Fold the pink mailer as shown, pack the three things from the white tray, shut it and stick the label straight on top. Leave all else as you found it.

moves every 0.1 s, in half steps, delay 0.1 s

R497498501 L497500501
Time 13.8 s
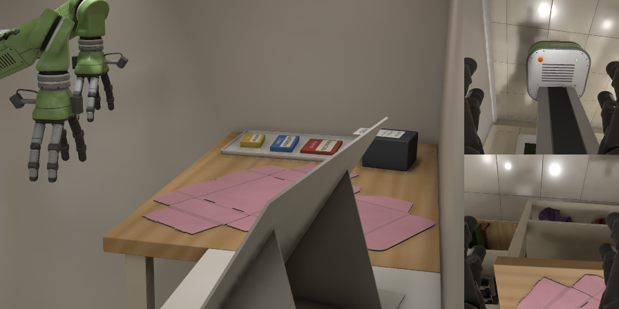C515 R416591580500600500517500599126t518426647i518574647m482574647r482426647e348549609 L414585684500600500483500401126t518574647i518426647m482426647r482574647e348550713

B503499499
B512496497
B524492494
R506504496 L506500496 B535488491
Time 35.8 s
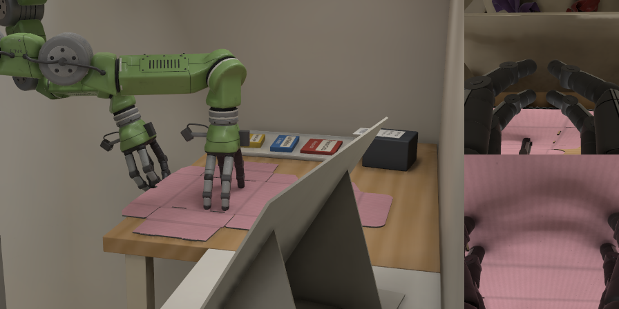C515 R496612601502600500522500598126t518425646i518575646m482575646r482425646e419542596 L456619640539591488530500595010t518513646i518487647m482487647r482513646e375562699

Rm500495501 L512492493
Ri500493503e496506500 L512482493e508508493
Rt501506502r500504501 L512474493r500500501
L515466492501500503500
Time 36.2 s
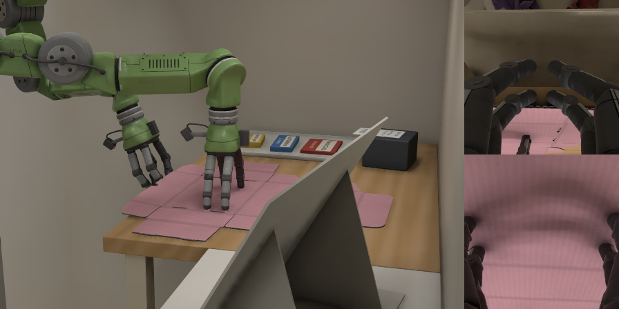C515 R496612601502600499522500598126t518425647i518575646m482573647r482425647e419542596 L458617640539591488530500595010t518513646i518487647m482487646r482514646e376563698

L518458491501500507500
Rt501506502i500493503 L522454491503500512500
Rm500498501 L523454489504500515500r500498499
Rr500504501 L518468491504500511500m500497501r500498499
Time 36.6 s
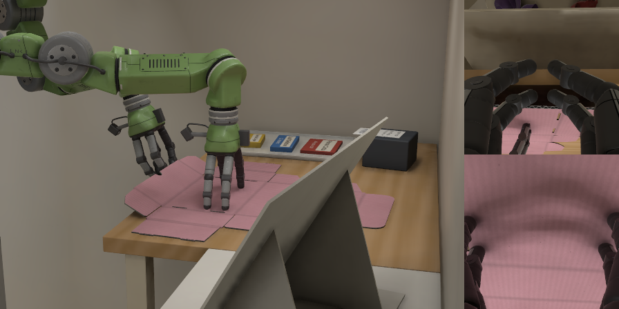C515 R496612601502600499522500598126t518425646i518575646m482573646r482426647e419542596 L460610639533594489530500595010t518513646i518487647m482488646r482515647e380562694

hold
Ri500492502r500504501 Lr500498499
Lm500497501
Rm500498501 L505494494501500503500m500496501
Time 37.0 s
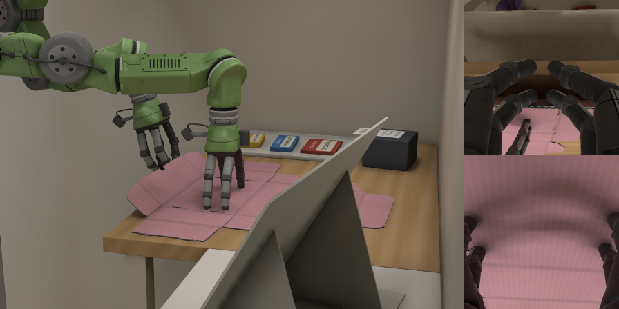C515 R497612601501600500522500598126t519426646i518575646m482573646r482426646e419541596 L462607639529595491530500595010t518513646i518487647m482488646r482514647e383561691

Ri500492503 L520478492505502513500
Ri500492503m500499501 L536464490509504524500r500498500
L544458486509502527500m500496501
R492522498t501506502 L546462482511500528500
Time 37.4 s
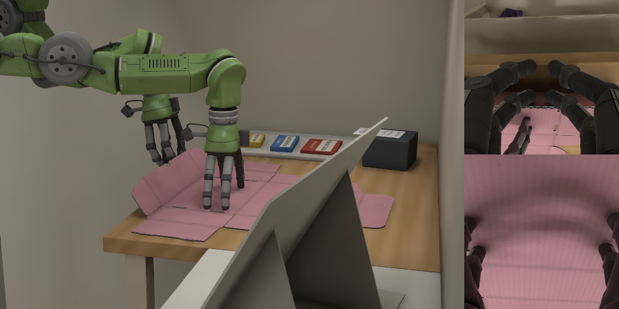C515 R496612601502600499522500598126t518426646i518575646m482573647r482427646e419542596 L466603638518598494532500595010t518513646i518487647m482486647r482512646e390558686

R497522496501506503500i500491503m500499501 L546470482509500527500
R503520495501512503500 L548478483508500521500
R505520494501514503500 L549492481505500513500m500499500r500500499
R508518493501514503500r500502501 L549506481
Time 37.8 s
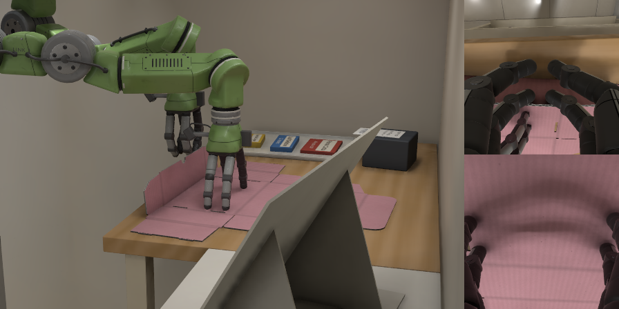C515 R498612601501600500526500596126t519426647i518574646m482575647r482427647e421541596 L475598635501600500532500595010t518513646i518487647m482485647r482512647e408550675

R503518495502510501500i500492503 L546518482r500501500
R500518496500506500500t500505502i500493503 L543528483
Ri500494503r500501501 L536534486m500498501
Ri500494503m500497501 L528538489
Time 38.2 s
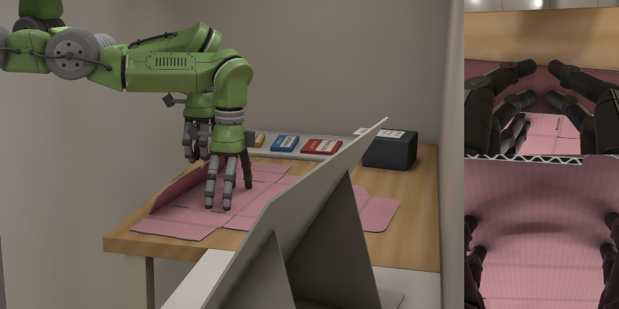C515 R499612600500600500531500595126t519427647i518572647m482575647r482427647e423539595 L484602632499600500532500595010t518513646i518487647m482487646r482513646e418549670

Rt499504502i500495503r500500501 L519534493
Ri500495502 L512526499
R494520499 L506524501m500496503
Rt500503501i500496501 L504522500
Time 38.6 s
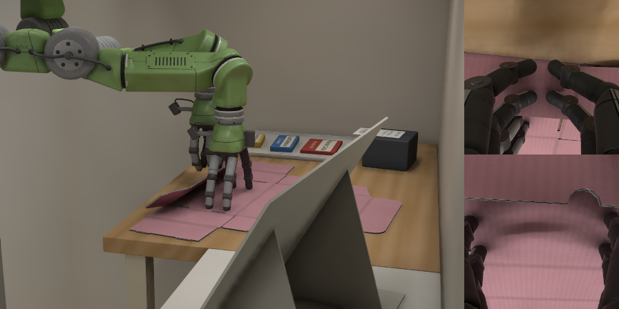C515 R499612600501600500532500595126t518427647i518572648m482573647r482427648e423539595 L487605631501600499532500595010t518513646i518487647m482488645r482513646e421550669

Rr500499500 L498508504m500496504r500501501
Rt500502501i500497501 L488492506
Rt500502500r500499499 L472480511
Rt500502500m500499500r500500499 L457472515m500495503
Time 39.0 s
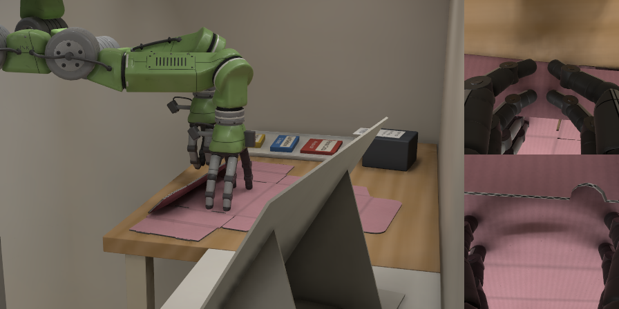C515 R499612600500600500532500595126t519427647i518572648m482573647r482426647e423539595 L486604631501600500532500595010t518513646i518487647m482487647r482514647e420550669

Rt500502500i500498500 L444476520
Rt500501501 L438490528496500503500
L444506553480500510500m500499500
Ri500499501 L457516581461500517500m500502498
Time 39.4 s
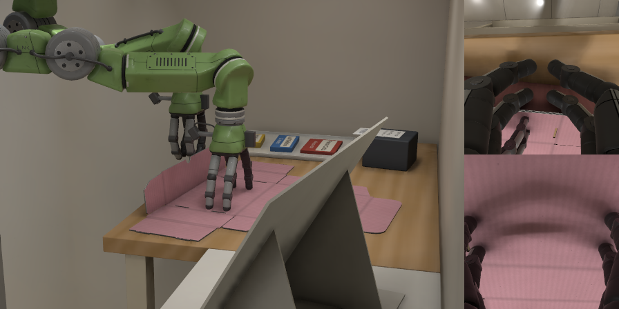C515 R499612600500600500532500595126t518426647i518572647m482573647r482426646e423539595 L474600636500600497532503595010t518513646i518487647m482483649r482514647e410550674

Ri500499501 L478524593450500521500m500503498
Rm500499500 L497530594446502521500m500503498
Rm500499500 L517536590446502521500
Rt500501500i500499500m500501500 L528536582451500519500
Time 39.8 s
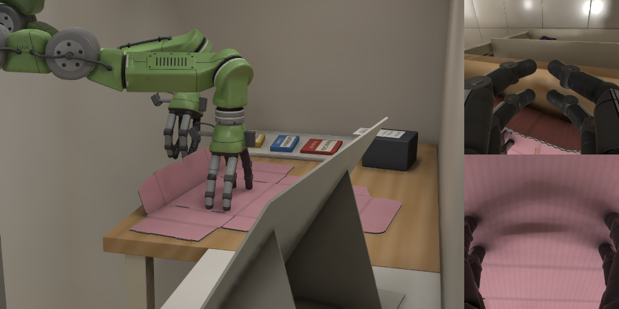C515 R499612600500600500532500595126t518426647i518572647m482573647r482426646e423539595 L470605655487591460530542586010t518513646i518487647m482486647r482514647e401553685

Ri500501500 L521524550471498510500
L507508517
L498500499500500500500
hold
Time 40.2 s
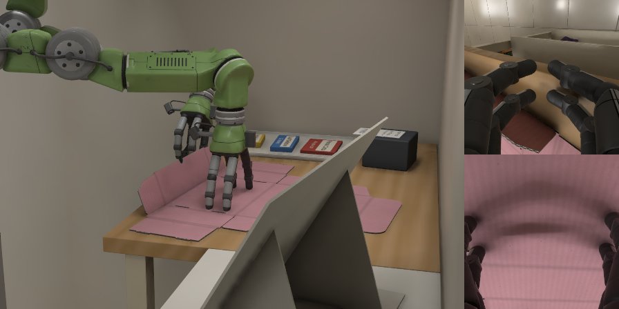C515 R499612600500600500532500595126t519426647i518573647m482574647r482426646e423539595 L473609663481581444526559576010t518513646i518487647m482486647r482514647e409554689

hold
Ri500501499
L498500499 B500501499
R491518500500498500500 L494500499500498500500 B501504496
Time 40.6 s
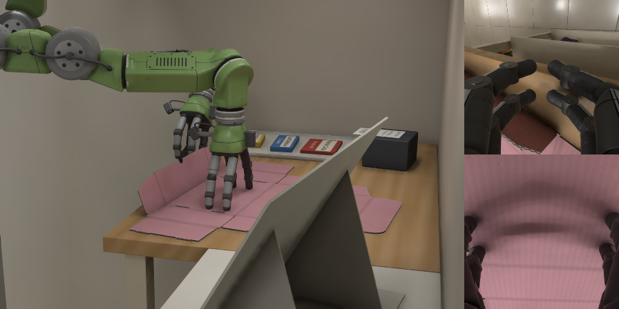C515 R499612600500600500532500595126t518426647i518573647m482574647r482426646e423539595 L473609663481581444526559576010t518513646i518487647m482486647r482514647e409553689

R489518499 L489500499 B502507493
R488518501500496500500i500501500r500500501 L486500498500496500500 B504509491
R488518501502496501500i500501500m500499500 L483500499500496500500 B504511489
R487518500502494501500 L481500498500496500500 B504513488
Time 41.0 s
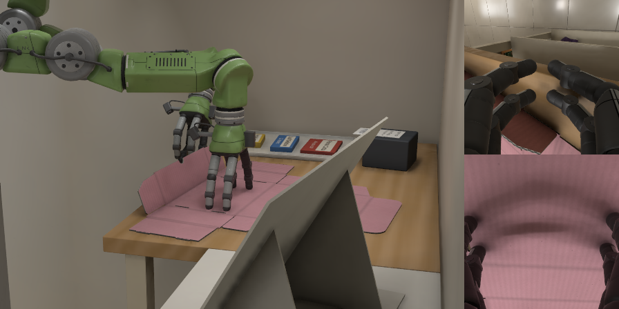C515 R499612600501600500532500595126t519426647i518573646m482574647r482426647e423540597 L473609663481581444526559577010t518513646i518487647m482486647r482514647e408554690

R487518500500494500500i500502500 L479500497500494500500 B505514487
R486518502500494500500 L479500497500494500500 B505514487
R486518502501494503500 L482500496500496500500 B505514487
R487518500 L482500496502496501500 B505513488
